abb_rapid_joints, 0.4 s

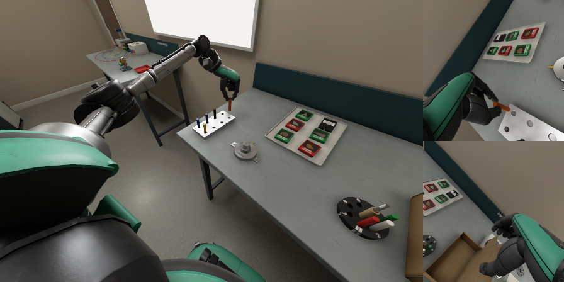R joints 124 77 -67 106 -89 103 -151, 419 -356 1252, 0 0 -100, 100 -1 0, 70, tips 15 4 125, 21 89 126, 4 89 125, -12 90 122, -27 88 109. L joints 82 51 -62 67 99 -72 -41, 624 297 979, 1 -1 -100, -62 79 -2, 0, tips 15 -36 124, 16 -57 126, 6 -44 67, -10 -40 59, -21 -40 53. Torso joints 240. Base. Head 33 40. Camera 127 47 1293, 55 42 -72, 54 -84 -7
T_ROB_R: MoveAbsJ [124.3,77.0,-67.3,106.2,-88.7,103.0,-150.6], vmax, fine, tool0;
T_ROB_R: g_MoveTo 69.9;
T_ROB_R: Set_thumb [14.6,4.2,124.8];
T_ROB_R: Set_index [21.0,89.3,125.8];
T_ROB_R: Set_middle [4.1,88.8,125.4];
T_ROB_R: Set_ring [-12.4,90.3,121.7];
T_ROB_R: Set_little [-26.8,88.3,109.4];
T_ROB_L: MoveAbsJ [82.4,51.1,-62.3,67.2,99.5,-71.5,-41.3], vmax, fine, tool0;
T_ROB_L: g_MoveTo 0.0;
T_ROB_L: Set_thumb [14.9,-35.7,124.2];
T_ROB_L: Set_index [15.9,-57.1,125.5];
T_ROB_L: Set_middle [6.3,-44.1,66.9];
T_ROB_L: Set_ring [-9.6,-40.0,58.9];
T_ROB_L: Set_little [-21.2,-40.1,53.3];
Set_torso [240.2];
Set_base [0.0,0.0,0.0];
Set_head [33.0,40.0];

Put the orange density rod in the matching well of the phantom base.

T_ROB_R: MoveAbsJ [124.4,76.9,-67.2,106.1,-88.7,103.1,-150.6], vmax, fine, tool0;
T_ROB_R: g_MoveTo 70.3;
T_ROB_R: Set_thumb [14.6,3.8,124.8];
T_ROB_R: Set_index [21.0,89.5,125.8];
T_ROB_R: Set_middle [4.0,89.1,125.4];
T_ROB_R: Set_ring [-12.5,90.1,121.7];
T_ROB_R: Set_little [-27.5,91.3,108.3];
T_ROB_L: MoveAbsJ [85.3,51.1,-65.5,80.5,98.5,-70.6,-30.8], vmax, fine, tool0;
T_ROB_L: Set_thumb [16.2,-49.2,119.6];
T_ROB_L: Set_index [18.1,-44.2,120.7];
T_ROB_L: Set_middle [6.3,-44.2,63.5];
T_ROB_L: Set_ring [-10.1,-41.3,56.6];
T_ROB_L: Set_little [-21.3,-41.3,51.0];
Set_base [0.0,-0.1,0.0];
